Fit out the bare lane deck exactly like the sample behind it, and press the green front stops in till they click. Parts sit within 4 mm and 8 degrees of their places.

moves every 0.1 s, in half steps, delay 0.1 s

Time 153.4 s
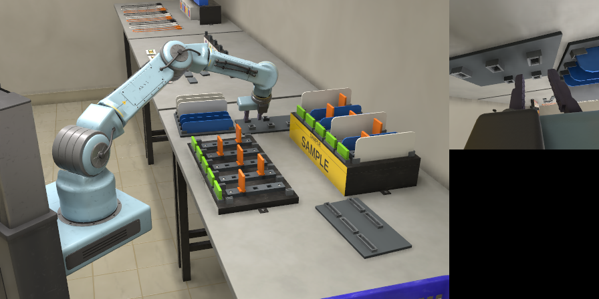C526 R525688697491590542402500479036e459617642

R494528500
R498512500
hold
hold
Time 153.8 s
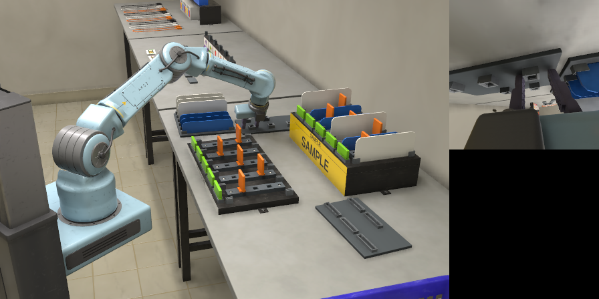C526 R524692697491590542402500479036e459618643

R500500500500500500464
hold
hold
hold
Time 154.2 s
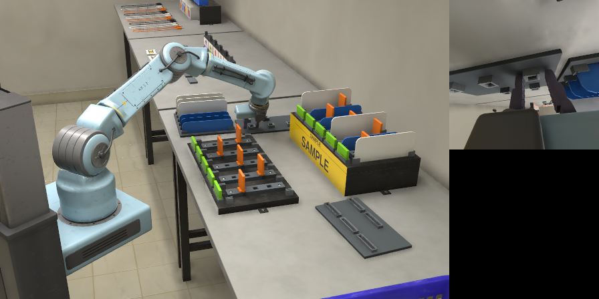C526 R524692697491590542402500479023e459618643

R500500500
hold
hold
hold
R503500518500518500500
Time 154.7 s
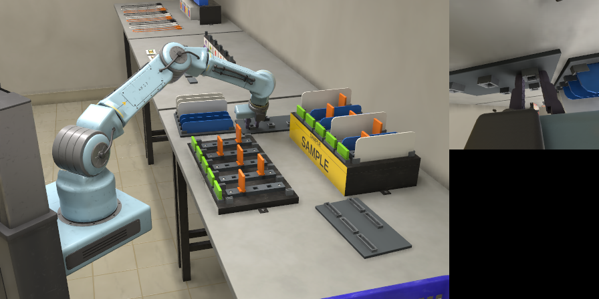C526 R524692697491590542402500479023e459618643

R507500539500538500500
R509500549500548498500
R511498547500552498500e466532530
R511498549500552500500
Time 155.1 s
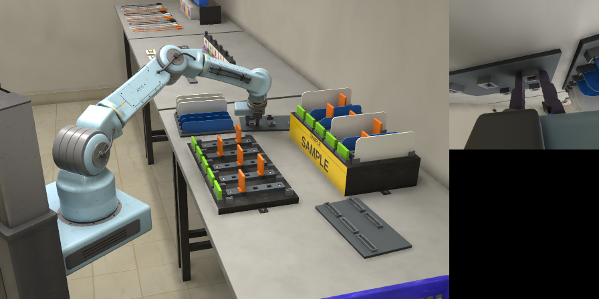C526 R525693703500591542400500500023e456622646

R509498549502550498500
R509498547502550498500
R509496547500550498500
R509496545500548498500
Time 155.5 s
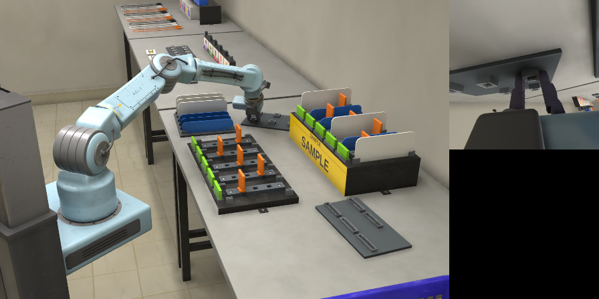C526 R527693715517591538409500542023e451634651

R508496537502542498500
R505498520502524498500
hold
hold
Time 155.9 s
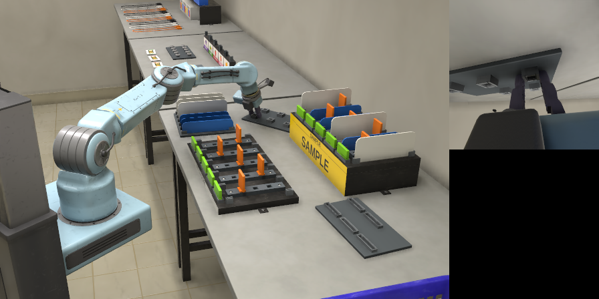C526 R528693721526591533421500562023e453640652

R500496500
R500498500500500500513
hold
R500502498
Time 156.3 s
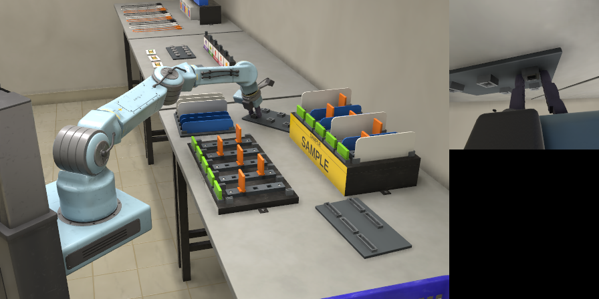C526 R528692721526591533422500562035e453639652

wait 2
R500500500
hold
R500494500
R498462500500498500500
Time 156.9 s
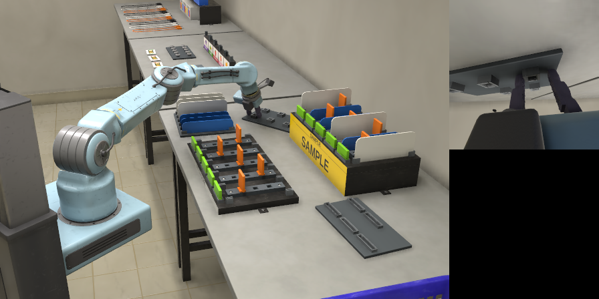C526 R528692721526591533422500562036e453639652

R492428499498492498500
R468412498490470495500
R442414496481446491482
R424434497475430488500e447442507
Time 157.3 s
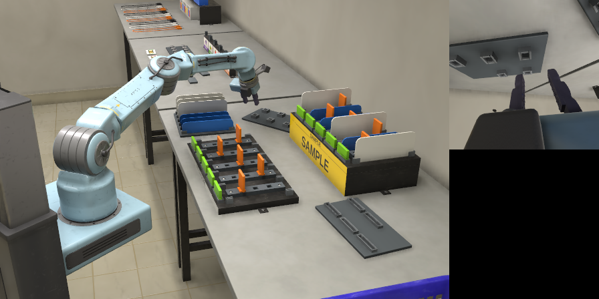C526 R522675721523592532410507543035e448627651

R416460496473422488500
R414478496473420488500
R410480494473416488500
R412486496475416490500
